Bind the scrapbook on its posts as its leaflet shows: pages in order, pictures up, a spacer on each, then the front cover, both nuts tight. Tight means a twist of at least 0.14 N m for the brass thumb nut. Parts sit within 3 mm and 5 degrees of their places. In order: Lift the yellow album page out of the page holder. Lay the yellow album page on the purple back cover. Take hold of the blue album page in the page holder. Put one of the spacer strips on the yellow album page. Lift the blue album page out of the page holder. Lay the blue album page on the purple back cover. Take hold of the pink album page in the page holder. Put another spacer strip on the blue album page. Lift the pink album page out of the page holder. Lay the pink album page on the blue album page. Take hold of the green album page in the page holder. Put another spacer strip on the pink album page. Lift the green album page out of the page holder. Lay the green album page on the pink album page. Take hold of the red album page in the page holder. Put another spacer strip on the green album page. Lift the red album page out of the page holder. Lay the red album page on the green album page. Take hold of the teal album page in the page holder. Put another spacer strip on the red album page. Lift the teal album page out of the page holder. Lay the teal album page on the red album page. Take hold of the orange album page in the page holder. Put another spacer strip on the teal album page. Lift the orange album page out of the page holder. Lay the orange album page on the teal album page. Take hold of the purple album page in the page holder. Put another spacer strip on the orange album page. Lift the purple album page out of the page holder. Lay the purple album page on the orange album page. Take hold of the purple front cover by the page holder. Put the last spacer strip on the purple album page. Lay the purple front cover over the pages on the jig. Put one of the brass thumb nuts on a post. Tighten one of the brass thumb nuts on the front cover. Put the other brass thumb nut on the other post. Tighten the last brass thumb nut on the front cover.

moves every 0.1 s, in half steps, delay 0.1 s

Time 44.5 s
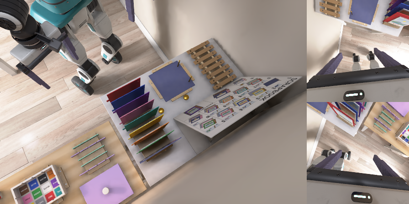C571 R427650329500600500443500418128e353568333 L495649401500600500443500418128e512583474

hold
B500500497
B500500490
B500500479
R499500499 L499500499 B500500468
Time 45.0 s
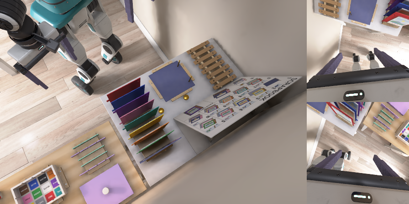C571 R424650328500600500441500419128e352568334 L494649399500600500442500419128e512583472

B500500459
L499500499 B500500450
R497500500 B500500442
B500500436
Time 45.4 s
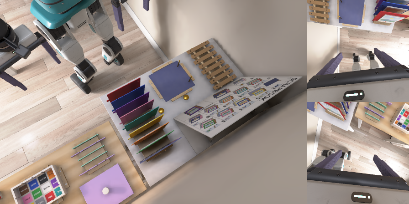C571 R407650326500600500431500428128e338568340 L486649386500600500431500427128e514583458

L498500499 B500500430
B500500426
B500500423
B500500421
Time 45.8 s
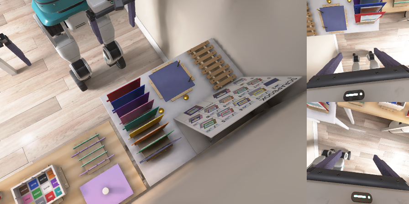C571 R379650327500600500417500444128e315568355 L469649369500600500417500444128e513583434

B500500421
B500500423
B500500426
B500500430
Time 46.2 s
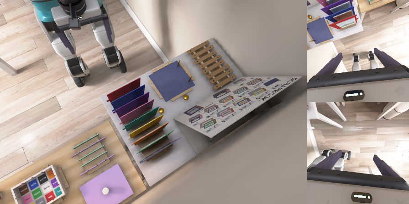C571 R350650335500600500406500465128e294568378 L447649354500600500406500465128e505583407

B500500435
B500500441
B500500449
B500500459
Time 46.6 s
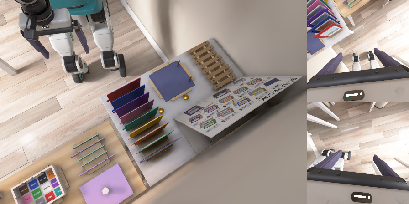C571 R326650347500600500401500486128e280568404 L426649346500600500401500485128e491583383

R502500500 L502500500 B500500468
B500500478
R502500498 B500500488
R502500498 L502500500 B503500500
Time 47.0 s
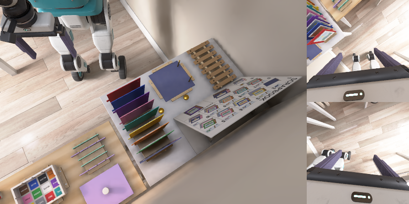C571 R319651352500600500400500493128e277568412 L418649344500600500400500492128e486583377

B511500513
B522501528
L504502496 B533501541
R504502496 L504502498 B543502553
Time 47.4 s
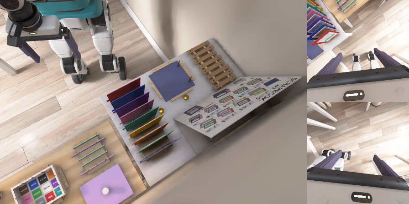C571 R326650342500600500401500487128e279568403 L425649339500600500401500487128e490583376

B551503562
B556503569
R502500498 B558504572
L502500500 B558504572
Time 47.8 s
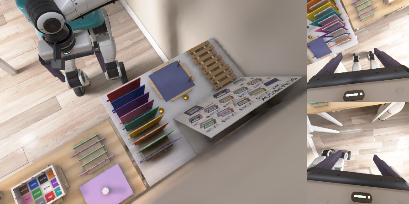C571 R353651307500600500405500468128e294568361 L450649324500600500405500468128e506583373

R502498500 B555504569
B551503564
B544502556
B536502545
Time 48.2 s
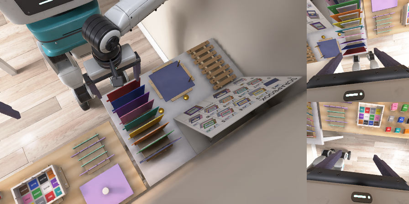C571 R388651278500600500414500450128e320567317 L480649314500600500414500449128e525583373

L497500501 B525501531
R497498503 B514500517
L496498500
R495500502
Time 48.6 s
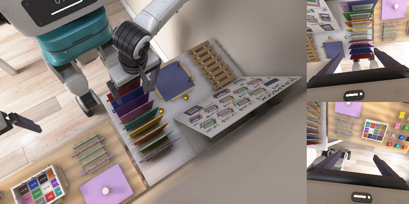C571 R403650268500600500418500443128e336567298 L492650312500600500418500442128e533583375

R497500501
hold
hold
hold
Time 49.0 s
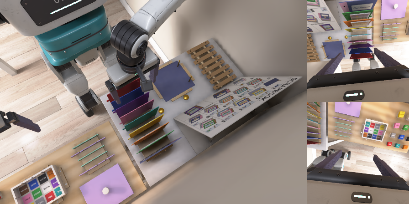C571 R402650268500600500418500443128e335568298 L492649312500600500418500443128e533583375

hold
E507501
E529505
E561510
E594515
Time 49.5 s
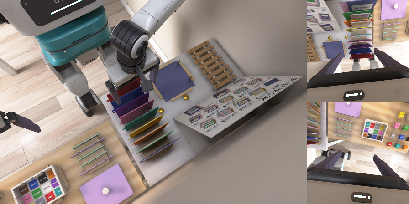C571 R402650268500600500418500443128e335568298 L492649312500600500418500443128e533583375

E616519
E622520
E610518
E582514
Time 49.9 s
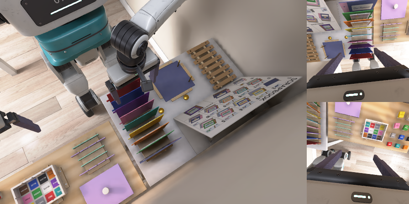C571 R402650268500600500418500443128e335568298 L492649312500600500418500443128e533583375

hold
hold
hold
hold
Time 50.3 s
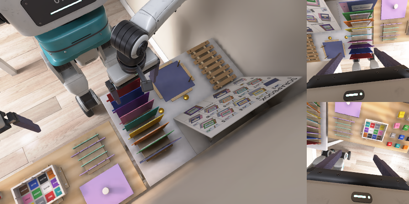C571 R402650268500600500418500443128e335568298 L492649312500600500418500443128e533583375

hold
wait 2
R503500503504510499500 L500504500499492509500
R506500509507524497500 L501510502499482520500
R512500515514544497500 L503520503501470534500
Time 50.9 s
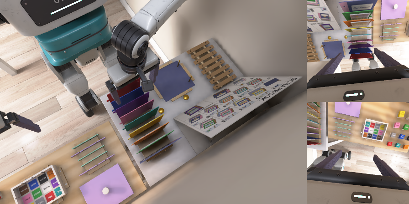C571 R403650269501600501416501445128e335568298 L491650312498600500420498441128e534583375

R519500521517560495500 L505528502500456549500
R524500527523576493500 L509530501499444563500
R530496531528586489500 L513526499499436569500
R538492530533590487500 L517518495502430570500
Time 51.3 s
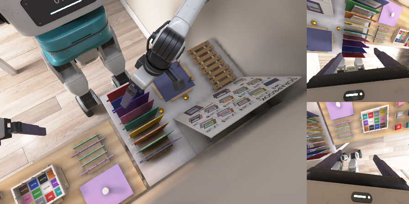C571 R406651273507599512401509486128e336567298 L493655312464593493447474419128e544596387

R544488530539588485500 L526510490506426569500e531564602
R551480527545582482500 L537502485507426566500e520550595
R560472526549578476500e472528505 L545494482510424565500
R568462519553574471500e462538506 L550488480512424564500
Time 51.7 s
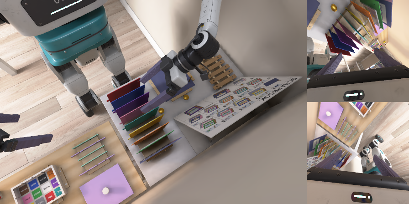C571 R416648279532591528416513553128e332570299 L498657310433566466514466407128e552610408

R573448510556570463500 L558484477514426563500
R575434499559564458500 L564484477517428566500
R574424486558558451500 L570484477520428567500
R569412467556554446500 L573486478520430567500
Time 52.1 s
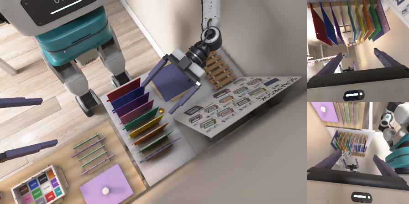C571 R431637282570563534458498591128e323582300 L511654306437538433572499431128e552617425

R561406452555552444500 L574490480520434567500
R546416441552548447500 L567498484519440564500
R534426435547542449500e489622500 L560502489519448559500
R532434423547542451500e506620498 L556506491519448559500
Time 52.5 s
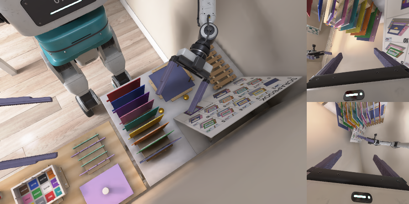C571 R444618272597518517489468594128e316604301 L527652301461524411584548476128e550619434

R532444406556546452500 L559512492520444567500
R536464395565548457500 L559524496522442573500
R548494397570544466500 L555530502523440575500
R562524417573536478500 L544536508524442572500
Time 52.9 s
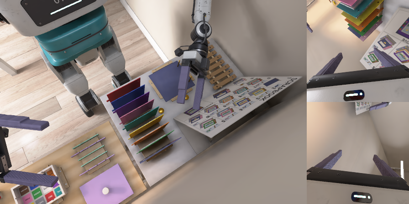C571 R452606253597483483501433574128e320628299 L539656300487526404551585516128e550617437

R578554448572524493500e572520448 L532542515525444570500
R589572476569512505500e578504446 L521542522524446566500
R598584509563502518500e579486445 L513546527526446565500
R605590538560494526500e586474445 L504546533528444564500
